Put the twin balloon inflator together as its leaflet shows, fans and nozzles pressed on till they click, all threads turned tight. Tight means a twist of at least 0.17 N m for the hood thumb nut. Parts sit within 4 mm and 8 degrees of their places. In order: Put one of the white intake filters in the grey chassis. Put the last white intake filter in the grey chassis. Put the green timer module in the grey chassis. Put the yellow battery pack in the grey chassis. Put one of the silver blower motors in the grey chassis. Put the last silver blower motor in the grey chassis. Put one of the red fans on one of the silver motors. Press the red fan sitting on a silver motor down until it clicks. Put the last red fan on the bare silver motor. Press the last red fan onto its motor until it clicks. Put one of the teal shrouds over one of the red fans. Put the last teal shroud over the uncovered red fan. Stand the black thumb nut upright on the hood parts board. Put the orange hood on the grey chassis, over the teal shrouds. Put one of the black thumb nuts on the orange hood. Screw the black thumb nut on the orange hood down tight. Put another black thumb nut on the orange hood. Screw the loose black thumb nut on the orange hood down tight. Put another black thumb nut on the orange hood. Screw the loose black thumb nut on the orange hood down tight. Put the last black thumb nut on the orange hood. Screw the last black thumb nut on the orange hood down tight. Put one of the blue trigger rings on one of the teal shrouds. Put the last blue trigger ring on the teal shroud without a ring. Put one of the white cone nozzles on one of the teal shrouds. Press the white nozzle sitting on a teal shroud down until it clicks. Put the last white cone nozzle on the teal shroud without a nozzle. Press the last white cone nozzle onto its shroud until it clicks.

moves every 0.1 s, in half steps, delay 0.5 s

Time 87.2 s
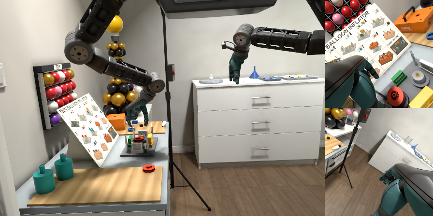C513 R584539547500600500506500600096t515488623i521606624m504606625r487607622e658500471 L469582543500600501596500472045t515494625i515412625m506456574r490460566e426493490

L526554384498500499500e524524458
L528554385e528526456
L524546404e528524456
L517534428e522518455
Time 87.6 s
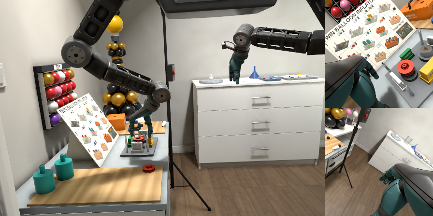C513 R584539547500600500506500600096t515488623i521606624m504606625r487607622e658500471 L474591519500600500596501472045t515494625i515413625m506456574r490460566e427496482

L510520459e515510465
L504508483
hold
hold
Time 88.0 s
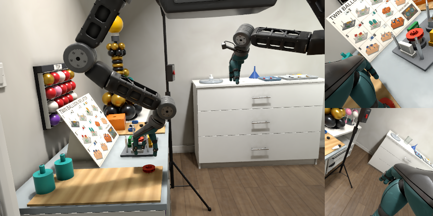C513 R584539547500600500506500600096t515488623i521606624m504606625r487607622e658500471 L480603495500600499596500472045t515494625i515413625m506456574r490460566e432502474

hold
L501506503501502498500
L502514508
L502524511
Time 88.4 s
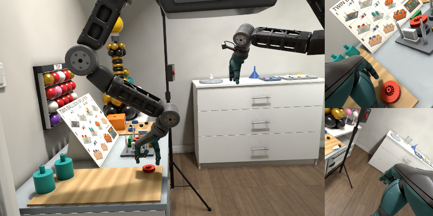C513 R584539547500600500506500600096t515488623i521606624m504606625r487607622e658500471 L482606487500600500596500472045t515494625i515413625m506456574r490460566e436505467

L503528514t500497500i500506500
L502524511
L502518508t500497500i500506500
Lt500497500i500505500
Lt500497500i500505500
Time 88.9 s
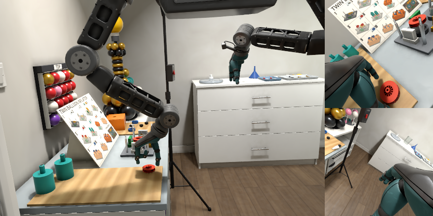C513 R584539547500600500506500600096t515488623i521606624m504606625r487607622e658500471 L482608488501600500596500471045t515494625i515413625m506456574r490460566e437505467

L500500500t500497500i500505500
Lt500497500i500505500
Lt500496500i500505500
Lt500496500i500505500
